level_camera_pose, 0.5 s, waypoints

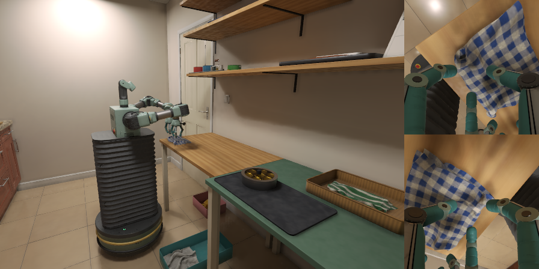R -230 462 1860, 2 100 1, -87 3 -49, 50, tips 0 -33 147, 29 16 146, -29 17 146. L -306 463 1992, 3 100 2, 87 -3 50, 51, tips 0 33 147, 29 -17 147, -29 -17 146. Base. Camera 546, 0 24 97, 100 -1 0
R443616715502600501413503451050t500500500i500500500m500500500 L424616748503600502587497550051t500500500i500500500m500500500 B500500500

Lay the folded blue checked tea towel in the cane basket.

R440620715500600500413500451050 L421620748500600500587500550050t500500501i501500500m499499500
